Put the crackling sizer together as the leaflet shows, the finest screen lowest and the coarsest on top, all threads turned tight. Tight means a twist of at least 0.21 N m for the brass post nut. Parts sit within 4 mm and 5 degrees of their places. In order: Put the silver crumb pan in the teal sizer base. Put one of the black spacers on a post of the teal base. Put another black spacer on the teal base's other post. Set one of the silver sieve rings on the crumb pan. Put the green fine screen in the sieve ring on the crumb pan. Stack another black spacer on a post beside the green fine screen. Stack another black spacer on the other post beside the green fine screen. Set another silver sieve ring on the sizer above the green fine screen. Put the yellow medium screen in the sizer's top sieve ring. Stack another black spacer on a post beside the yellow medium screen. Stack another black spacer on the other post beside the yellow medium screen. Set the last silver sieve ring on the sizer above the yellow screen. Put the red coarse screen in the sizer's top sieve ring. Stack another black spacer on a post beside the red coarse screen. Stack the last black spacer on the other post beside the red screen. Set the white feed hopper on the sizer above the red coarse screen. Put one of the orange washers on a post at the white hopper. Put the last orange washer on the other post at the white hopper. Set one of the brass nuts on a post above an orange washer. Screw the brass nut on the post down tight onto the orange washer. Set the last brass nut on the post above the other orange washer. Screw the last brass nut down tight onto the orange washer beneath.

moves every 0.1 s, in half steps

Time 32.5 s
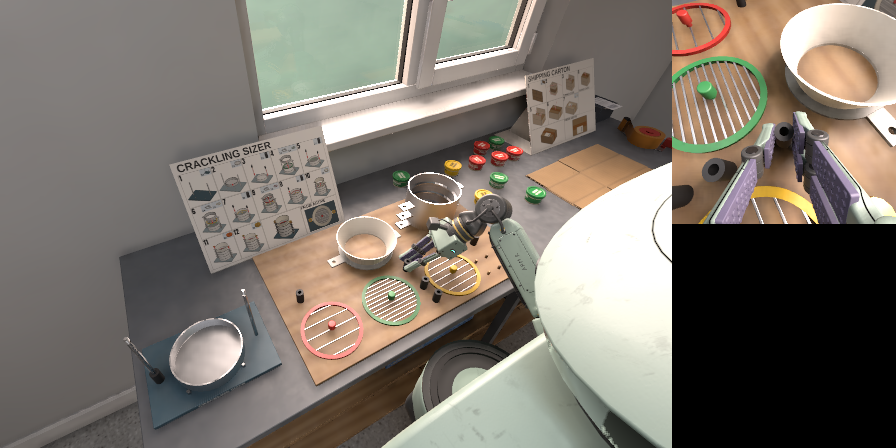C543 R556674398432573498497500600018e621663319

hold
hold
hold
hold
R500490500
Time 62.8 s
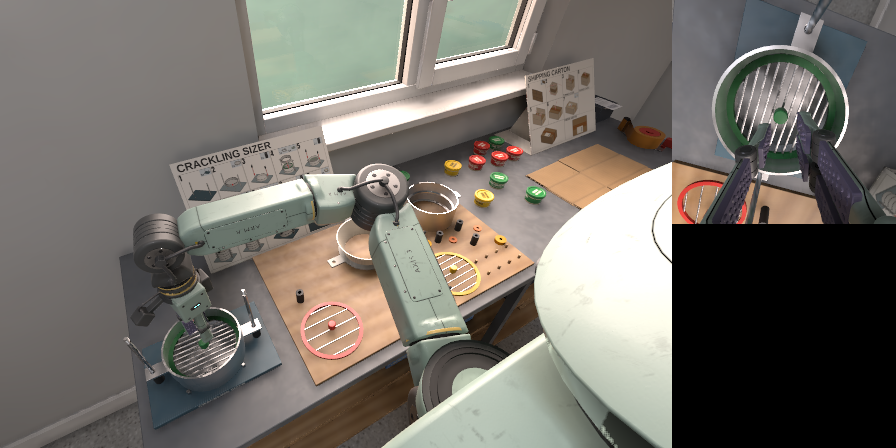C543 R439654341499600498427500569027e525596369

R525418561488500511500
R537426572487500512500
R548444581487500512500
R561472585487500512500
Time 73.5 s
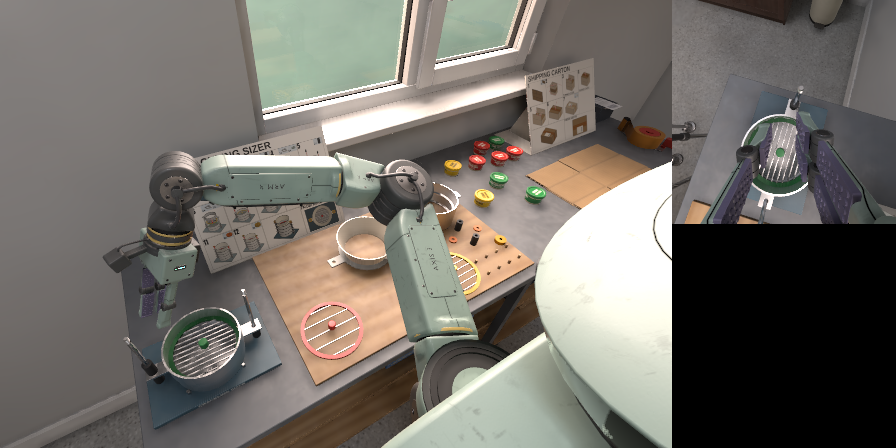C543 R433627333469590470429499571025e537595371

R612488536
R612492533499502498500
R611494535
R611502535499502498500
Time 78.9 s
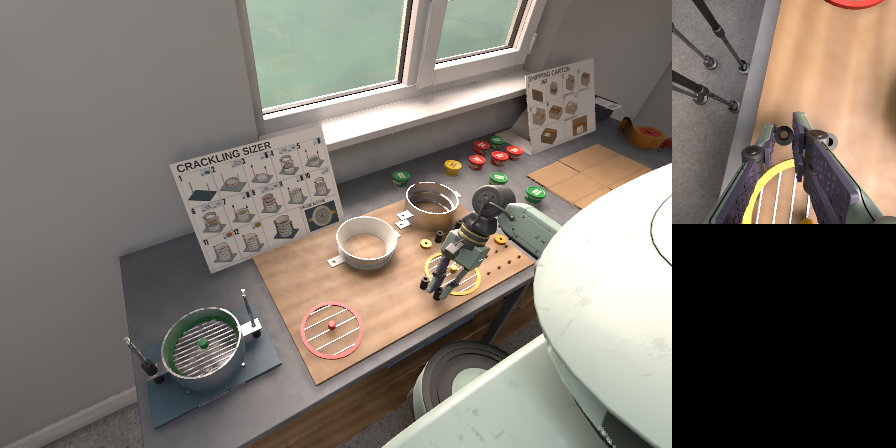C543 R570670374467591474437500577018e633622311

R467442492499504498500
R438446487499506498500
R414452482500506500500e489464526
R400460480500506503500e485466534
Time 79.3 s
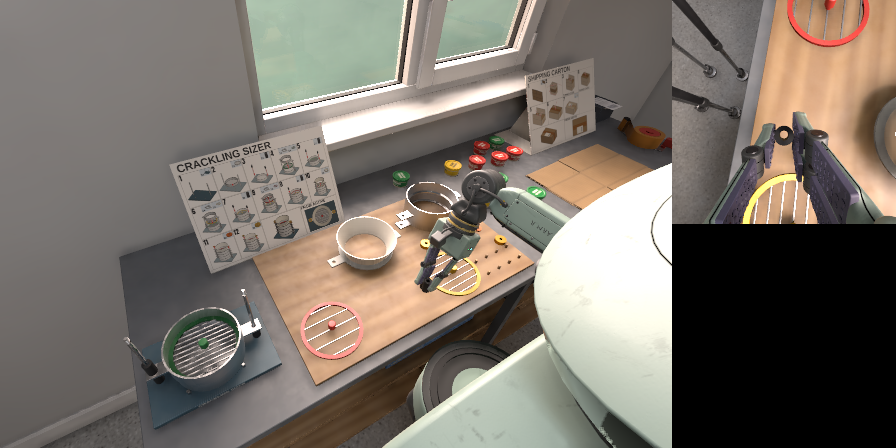C543 R558659372467591475440500580018e631615315

R399462478500508503500
R396464478498508501500
R399464478498508501500
R396464478500508503500
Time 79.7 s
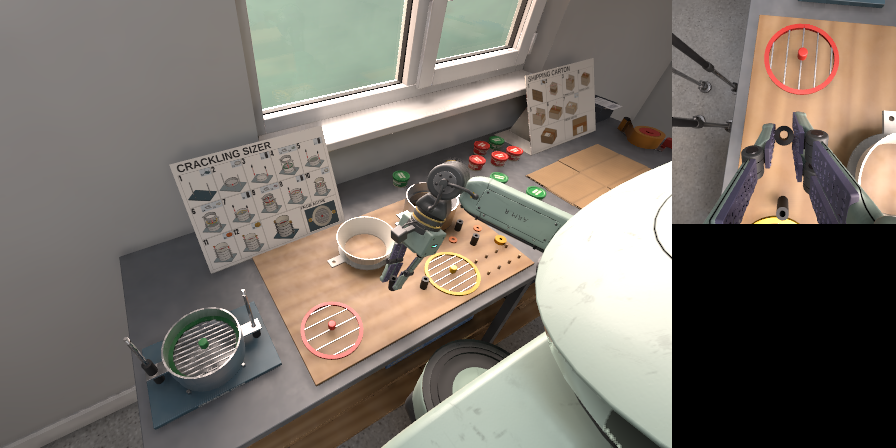C543 R536651367466591476444501583018e626607325

R399464478501508502500
R397464479501508502500e455452551
R396464478500508503500
R396464478500508503500
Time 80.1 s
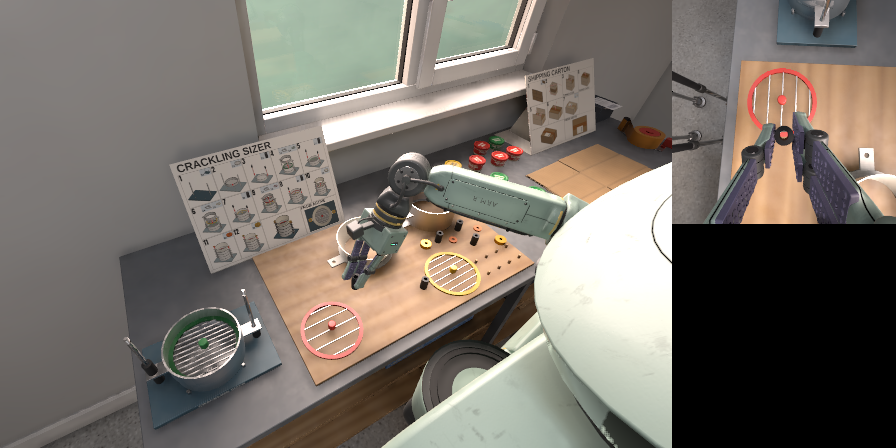C543 R515643362465591478449500586018e617598336

R397464479500508503500
R397464479501508502500e435480563
R394464479501508502500e427488567
R394464479500508503500e417496569
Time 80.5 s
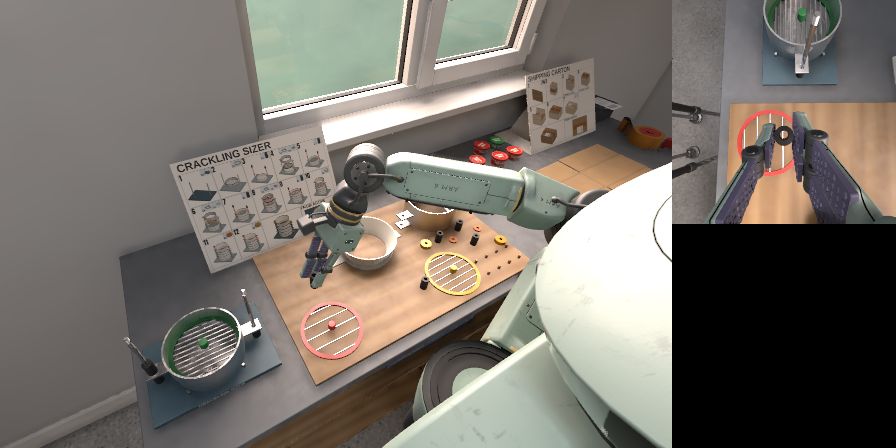C543 R493636358463591481453500588018e603592349

R398464481498508501500e415502566
R403466480501508502500e414502559
R408468481501506502500e413498550
R429474485501504502500e430504537
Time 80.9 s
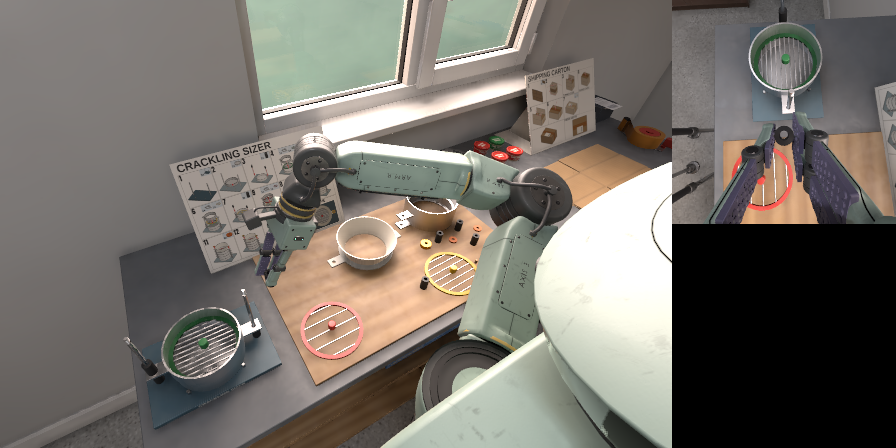C543 R472628353462591482458500591018e584591361

R453484490500504503500e452504523
R476492495e477502510
hold
R500500500500500500500
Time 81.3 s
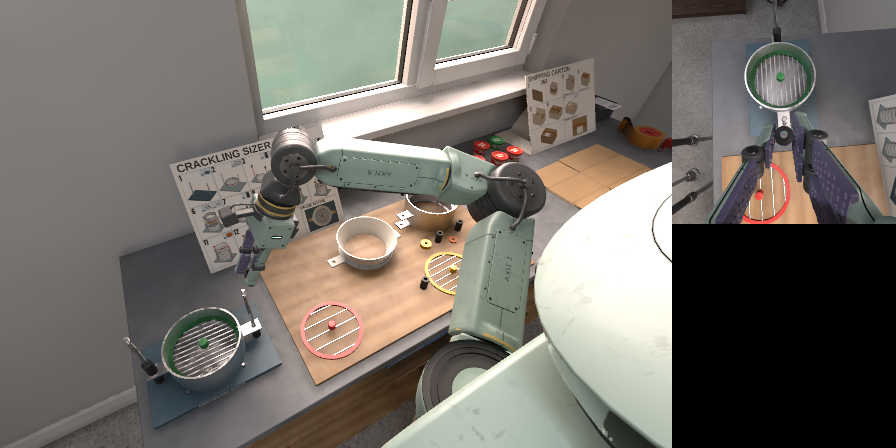C543 R466626352461590483459500591018e578592364

hold
R498500501
R490502497
R481502492
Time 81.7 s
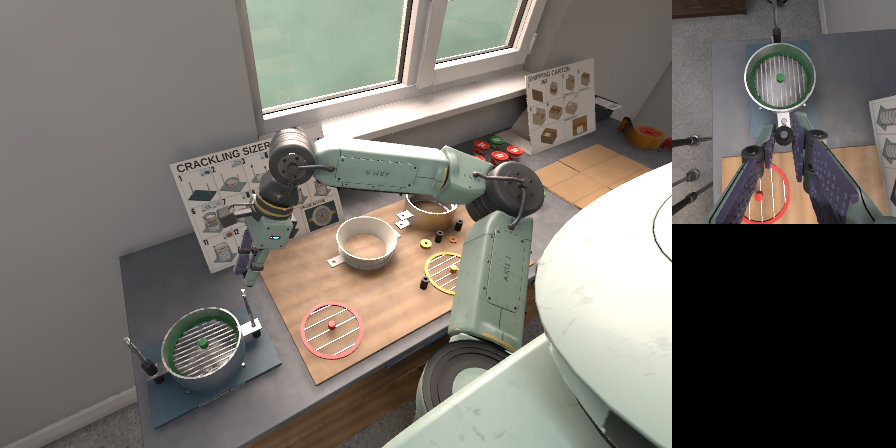C543 R465626351461591482459500591018e577591364

R477502490
R480504493
R488510497
R496516498
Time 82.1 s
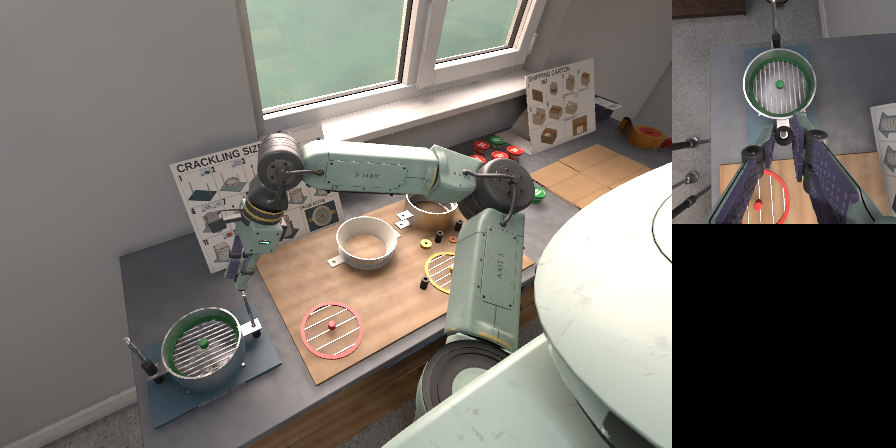C543 R461628350462591483459500591018e573590365

R500518500
R500520500
R500528500
R500540500
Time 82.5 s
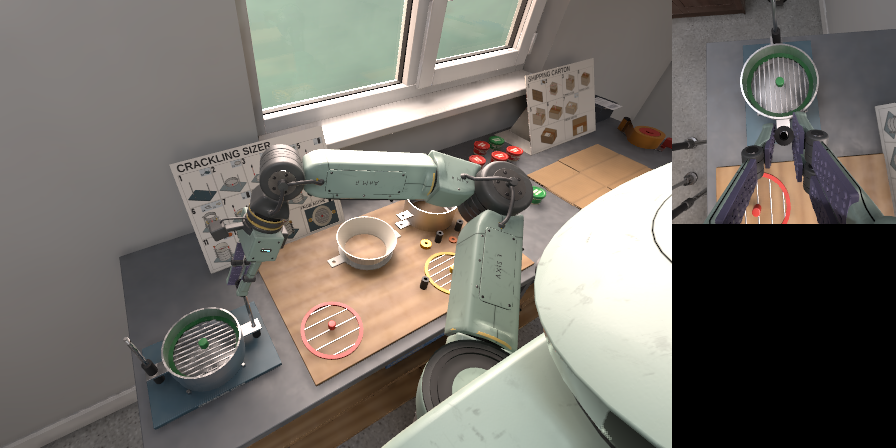C543 R461633350461591483459500591018e574592366

R501560502
R501576502
R500582500500500500504
R500582500
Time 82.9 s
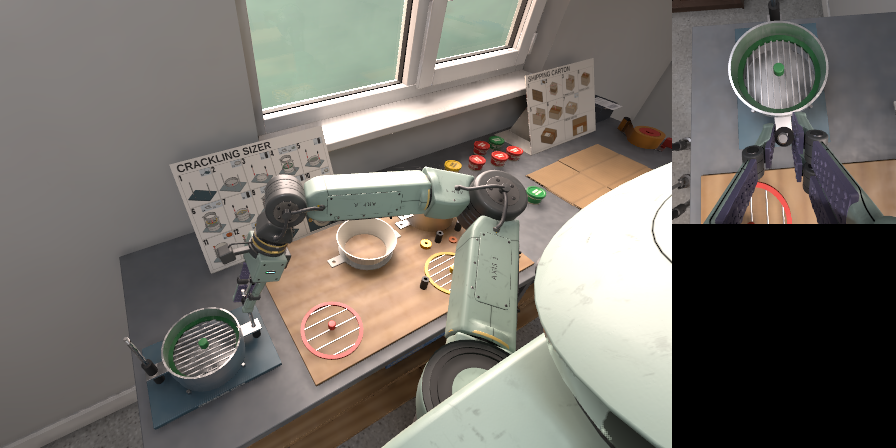C543 R461649350461591482459501591017e575598368

R500578500
R503568500
R503550500
R500532500
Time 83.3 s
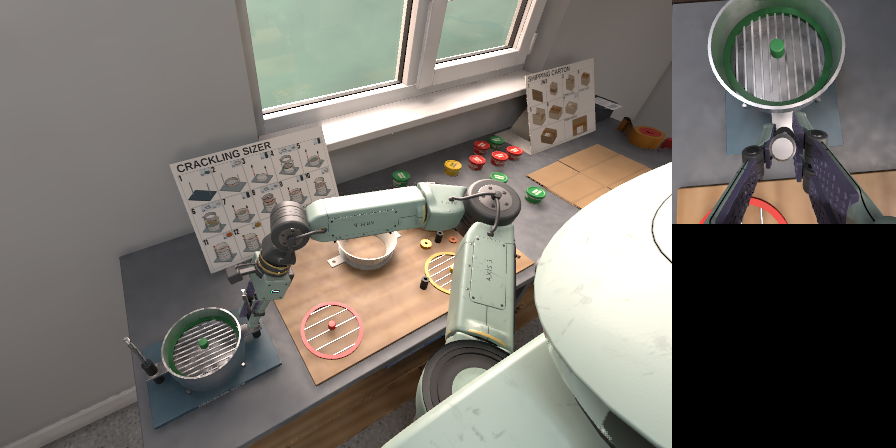C543 R461662350461590482459500591017e575604369

R500516500
hold
hold
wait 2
R500502500502500499510
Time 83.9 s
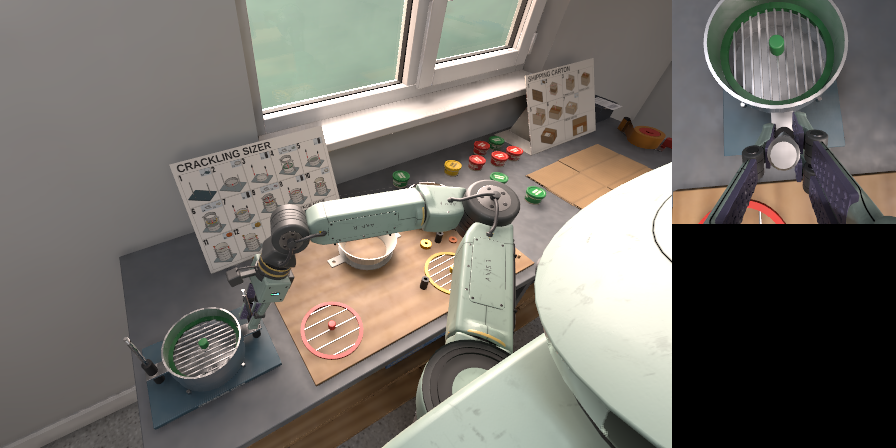C543 R461663350461590482459500591017e575605369

R500502500502500499508
hold
hold
hold
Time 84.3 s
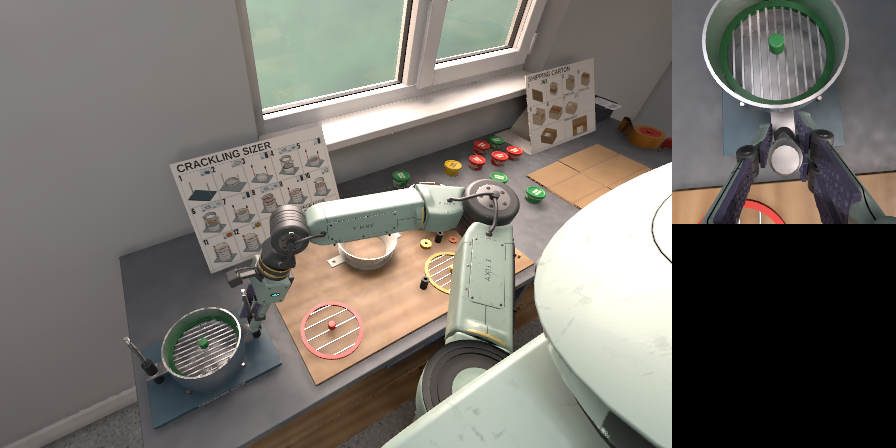C543 R461663350461591483459500591025e575605369

hold
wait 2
R504490502
R512474506
R516452508
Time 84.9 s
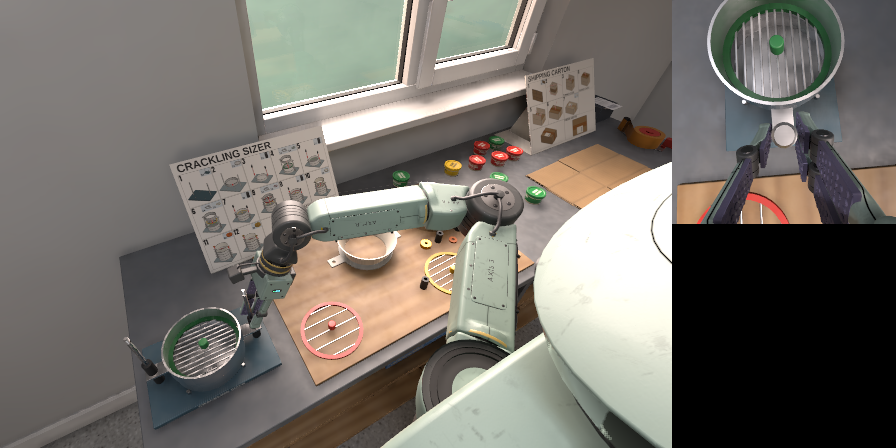C543 R462661351462591483459500591025e576604369

R516428508500500497500
R516412508501498494500
R513398508502498493500
R520408513502498493500
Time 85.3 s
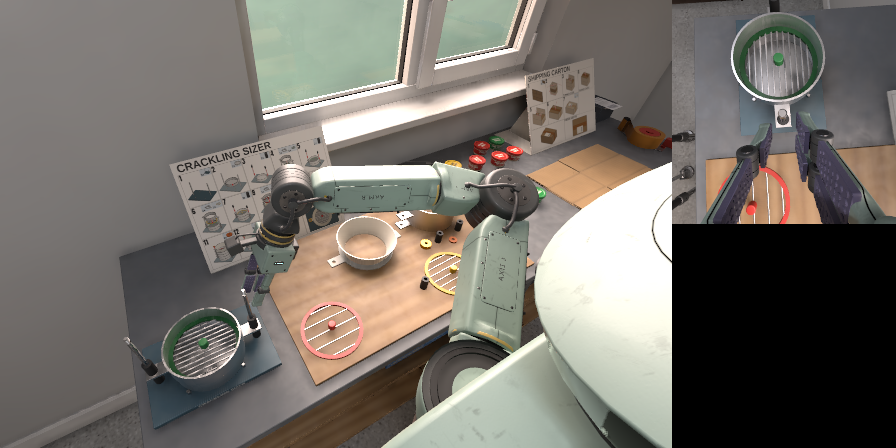C543 R466640353465592484459500591025e578596366

R530428520502496493500
R551458535502496493500
R571484549504498492500
R587504560504498492500
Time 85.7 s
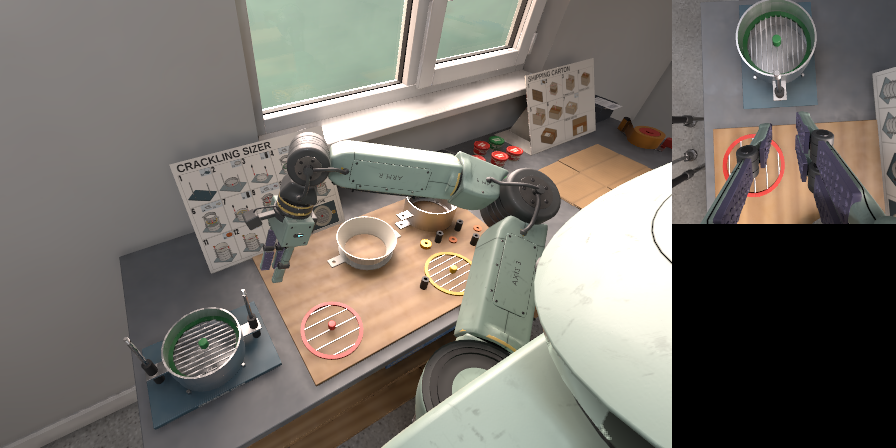C543 R478633361469594486457499590025e584593362

R591514565503498490500
R592518566503498490500
R593518565503498490500
R595518564504496492500e550516470
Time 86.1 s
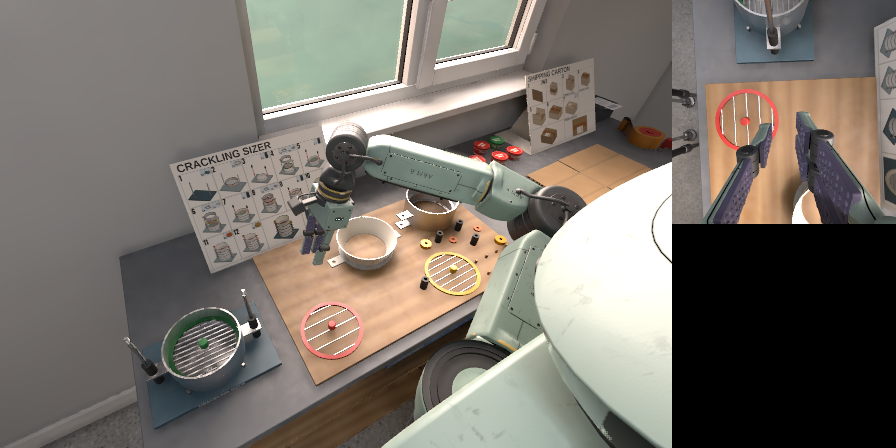C543 R498636374475596487455500590025e596598357

R591518562504496492500e546514471
R591518565504498492500e540514473
R593518565504498492500
R595518567504498492500
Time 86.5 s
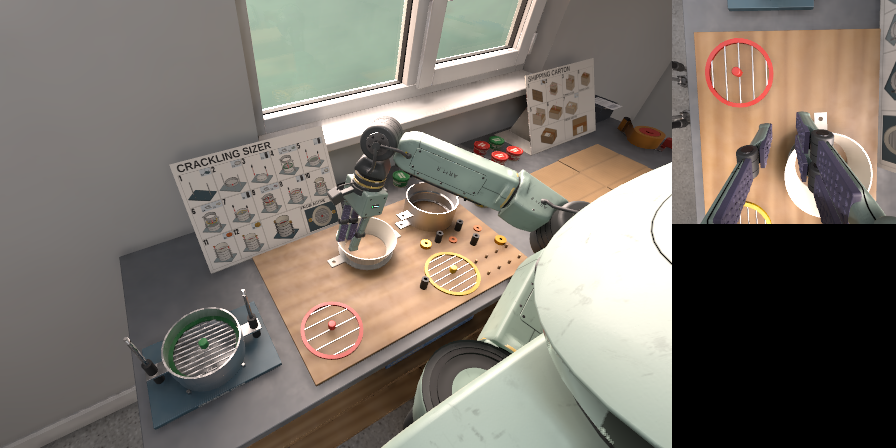C543 R517640388480597489454500589025e605602351

R593518565506498491500
R589518563506498491500
R592518563506498491500
R592516563504498492500
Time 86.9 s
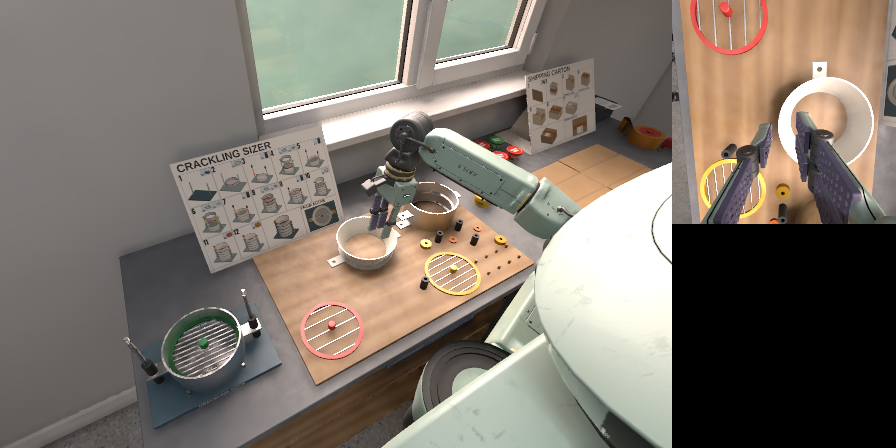C543 R536643401485599492452500588025e610605347

R591516565504498492500
R591518565506498491500
R591518565506498491500e502484493
R591516565504498492500e500470490
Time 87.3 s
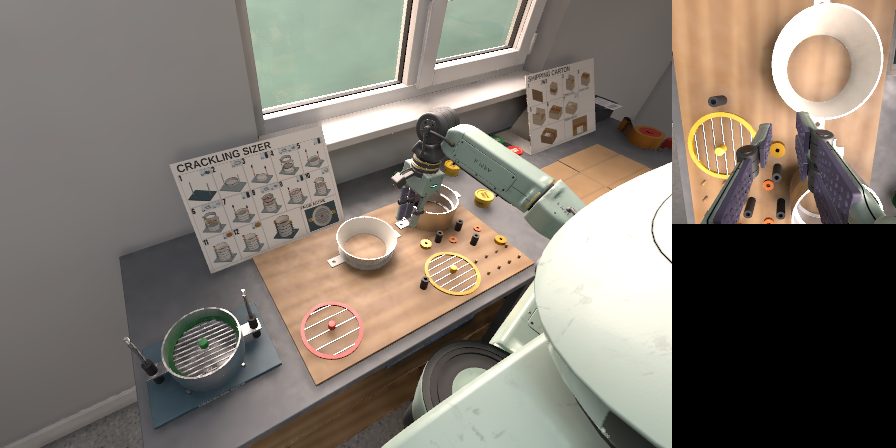C543 R556647414490599494451500587025e612605345

R591514565506498491500
R591516565506496491500
R591518565506496491500
R591518565507498492500
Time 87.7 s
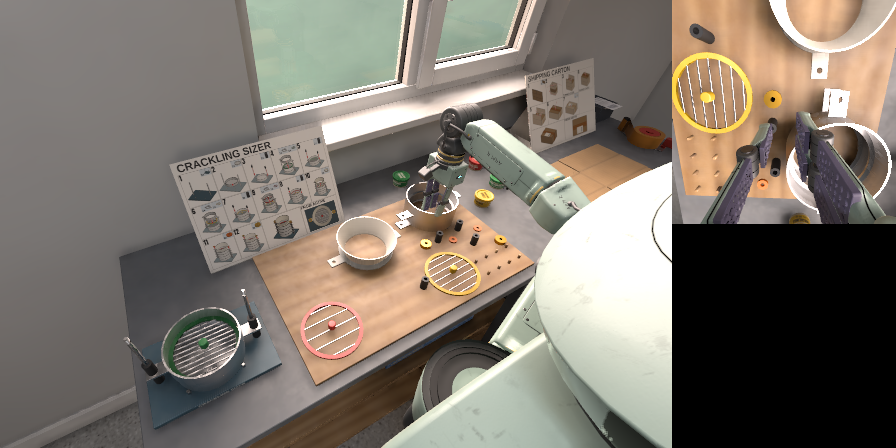C543 R573650426495600496449501586025e610604346

R583516561507498492500
R571516552505498494500
R554514539504498495500
R530510523
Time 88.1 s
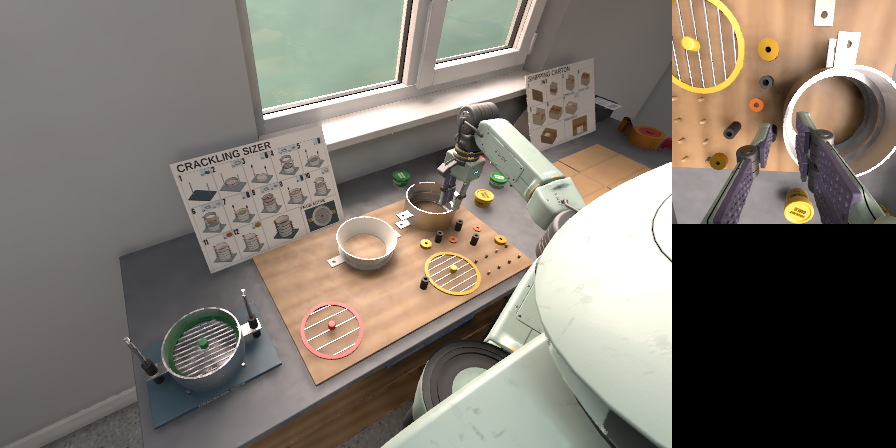C543 R589653437499600499448500585025e607606350

R511504512503500498500
R500500503
hold
hold
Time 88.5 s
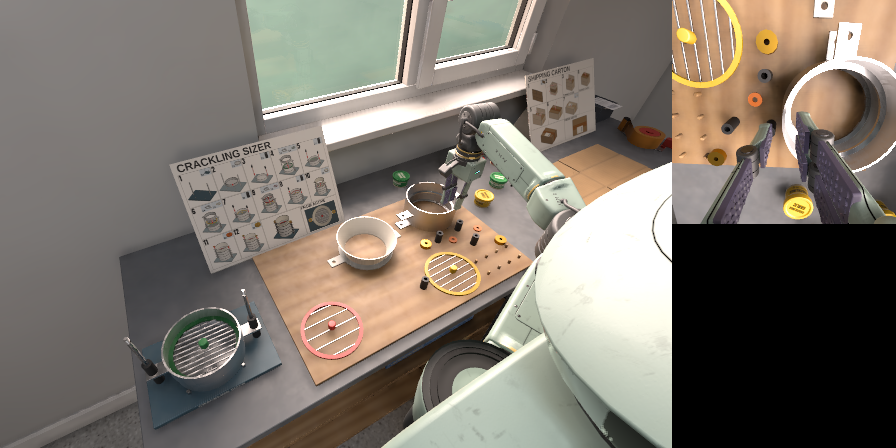C543 R590654438500600500448500585025e607606350

hold
R498516501
R498534501
R500548500
